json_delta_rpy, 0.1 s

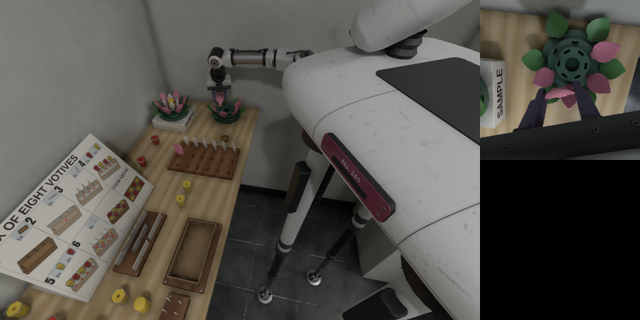R 836 207 133, 20 -4 -98, -17 -99 0, 41. Base. Camera -153 407 768, 65 -20 -74, -30 -95 0

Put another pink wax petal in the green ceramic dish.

{"arm": {"position": {"x": 17.7, "y": -16.1, "z": -8.7}, "rotation": {"roll": -0.2, "pitch": -0.2, "yaw": -4.1}, "grip": 0.35}}
